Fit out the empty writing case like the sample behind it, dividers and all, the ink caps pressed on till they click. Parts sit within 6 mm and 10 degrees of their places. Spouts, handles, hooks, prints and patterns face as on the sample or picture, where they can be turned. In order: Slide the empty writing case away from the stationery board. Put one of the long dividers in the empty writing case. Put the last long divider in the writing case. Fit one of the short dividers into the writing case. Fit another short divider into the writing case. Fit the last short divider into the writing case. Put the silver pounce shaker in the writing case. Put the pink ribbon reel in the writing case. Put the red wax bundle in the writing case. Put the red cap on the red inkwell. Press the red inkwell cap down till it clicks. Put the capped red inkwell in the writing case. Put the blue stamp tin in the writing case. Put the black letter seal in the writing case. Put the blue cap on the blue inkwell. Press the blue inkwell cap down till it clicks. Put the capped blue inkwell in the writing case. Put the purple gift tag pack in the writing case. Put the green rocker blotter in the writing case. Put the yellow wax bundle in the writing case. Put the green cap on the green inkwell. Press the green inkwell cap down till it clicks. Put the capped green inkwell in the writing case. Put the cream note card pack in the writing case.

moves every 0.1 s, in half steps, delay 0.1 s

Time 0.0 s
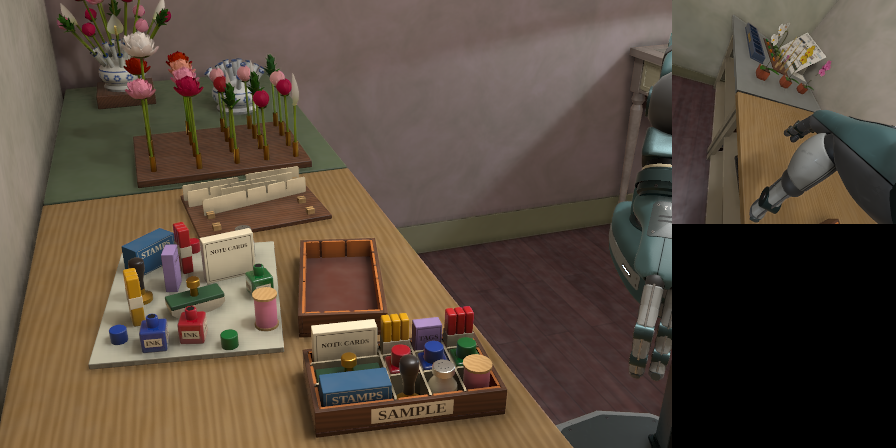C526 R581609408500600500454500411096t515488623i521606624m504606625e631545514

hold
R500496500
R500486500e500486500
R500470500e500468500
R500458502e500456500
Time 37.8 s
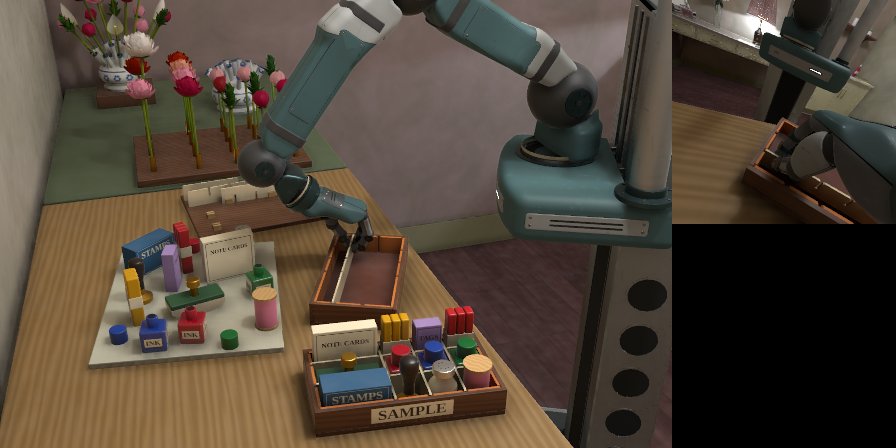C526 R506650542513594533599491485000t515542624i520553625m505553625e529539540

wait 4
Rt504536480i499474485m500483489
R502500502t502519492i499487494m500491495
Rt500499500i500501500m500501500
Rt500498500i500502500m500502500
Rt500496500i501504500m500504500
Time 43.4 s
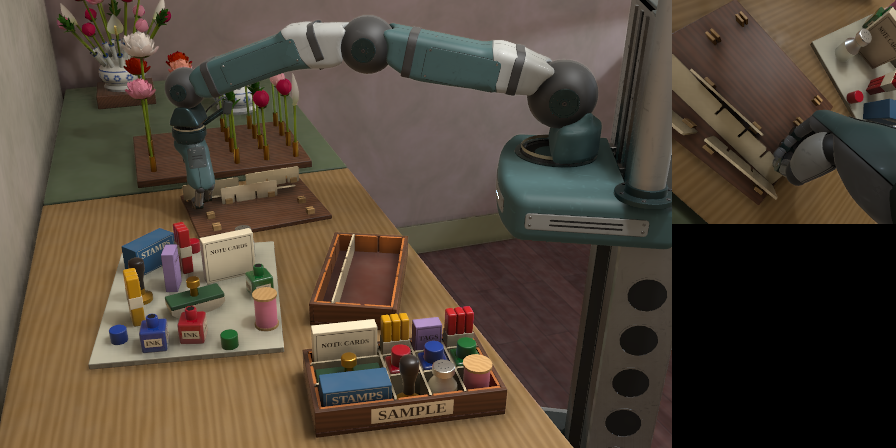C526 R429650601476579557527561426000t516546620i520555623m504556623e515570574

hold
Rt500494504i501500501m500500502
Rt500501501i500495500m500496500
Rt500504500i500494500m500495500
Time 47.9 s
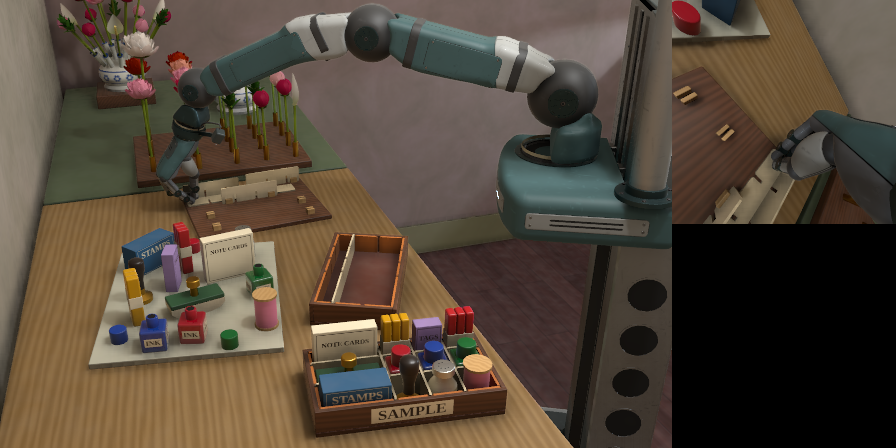C526 R425652603527591531411536472000t514543624i522552625m504551625e517566577

R506504503
R512504504500500498500
R519504509499500494500
R527504512497502491500t500502499
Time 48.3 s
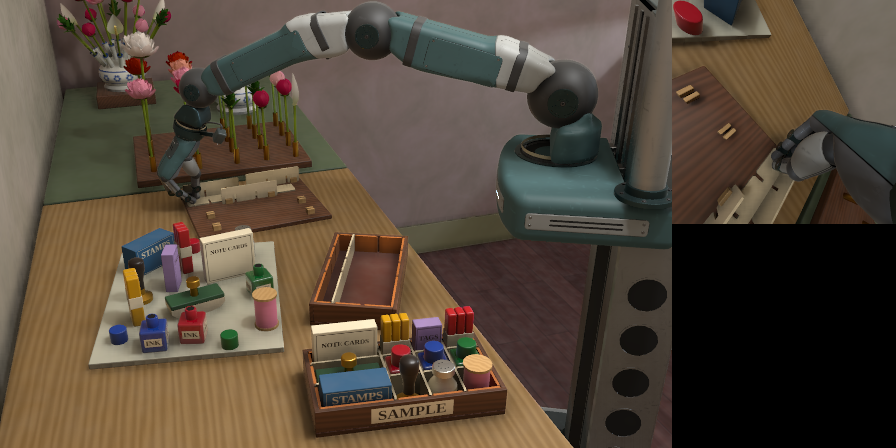C526 R426652603528591531411536472000t514543623i522552625m504551625e517564578

R532504515498502490500
R538504516498500490500
R540504516498500490500
R540504516498502488500
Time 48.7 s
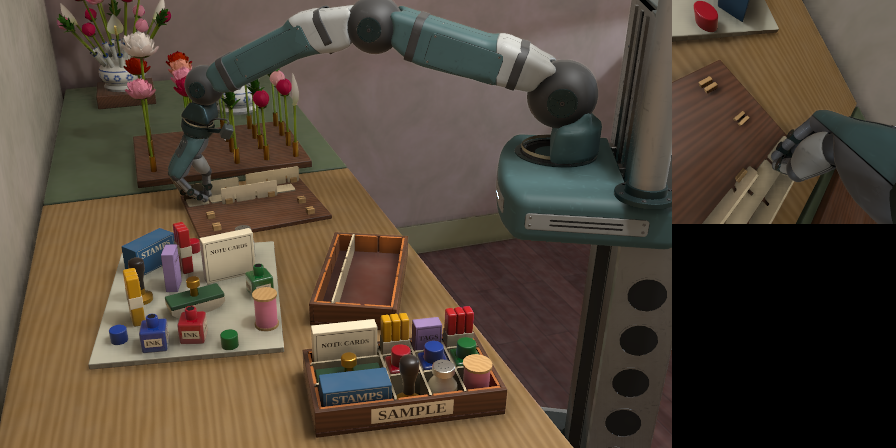C526 R433652606534589530414542473000t514543623i522552625m504551625e519561579

R540502518498502488500
R540502518498502488500
R534502513498502490500
R529502510497502491500
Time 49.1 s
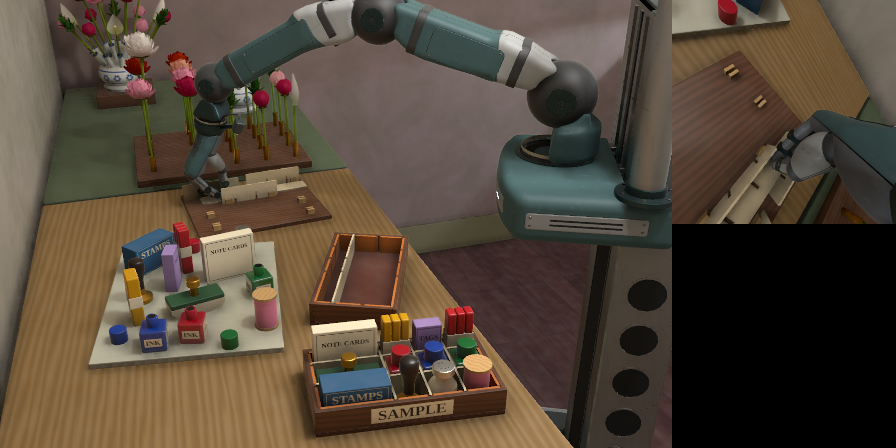C526 R442652609542587527417549473000t514543623i522552625m504551625e520558582

R519500509499500494500
hold
hold
hold
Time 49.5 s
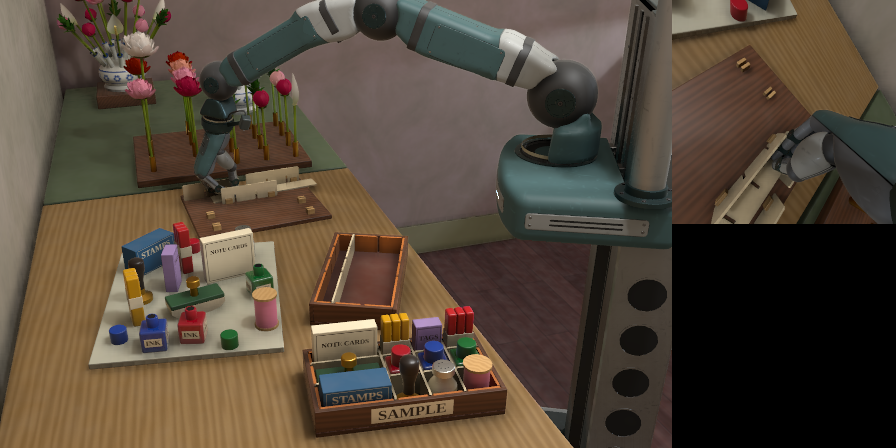C526 R445652611545585526419551473000t514543623i522552625m504551625e521558582

R500476500
R506454503502502502500
R532450513504506511500
R561460523505510519500
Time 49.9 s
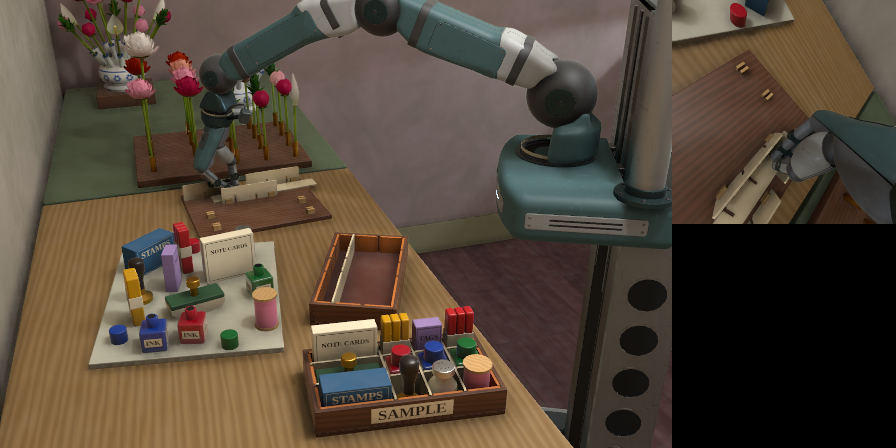C526 R446646611543586526417550474000t514543623i522552625m504551625e525549582

R576474530507512521500t501503500
R578488530507512519500
R567506526506510515500
R552520520504510513500
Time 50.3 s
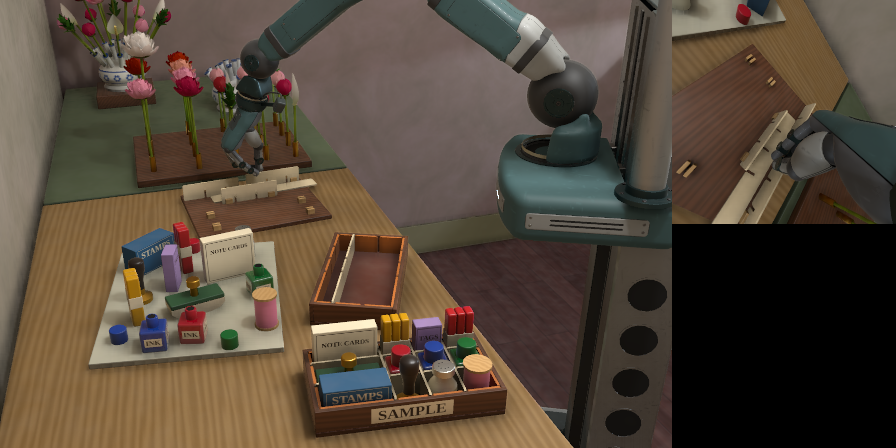C526 R461642617532590528409538484000t514543624i522552625m504551625e538532582

R530532513503506509500
R511538506503502505500
R502536500502500502500
R500526500
